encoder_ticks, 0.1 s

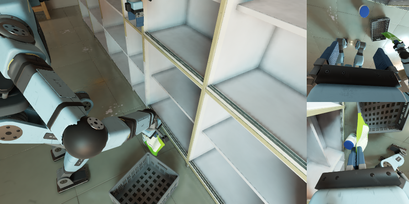R joints 52 72 -96 102 61 -39 -70, 461 -480 649, 22 10 -97, -90 -37 -24, 1. L joints 92 11 -84 84 91 -97 74, 597 -33 1049, 0 0 -100, 0 -100 0, 94. Torso joints 244. Camera 188 -997 1453, 33 63 -70, 88 -48 -1
2643,2865,956,3205,2738,1599,1255,1,3095,2168,1092,3006,3087,950,2887,94,244

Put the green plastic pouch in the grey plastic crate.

2617,2826,947,3153,2723,1621,1262,0,3094,2169,1092,3006,3087,950,2887,94,245
